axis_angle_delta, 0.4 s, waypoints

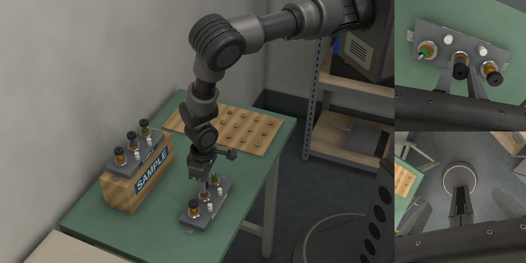R 305 -81 478, 0 0 -100, 0 -100 0, 110. L 55 655 75, 0 0 -100, -73 69 0, 25. Base. Camera -889 1000 1125, 72 -26 -64, -37 -93 -5

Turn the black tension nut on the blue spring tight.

right position: 0.1 0.0 0.0
left position: 0.0 0.0 0.0; rotation: 0.00 0.00 -1.00 53.8; gripper: 1.8
base: 0.0 0.0 0.0
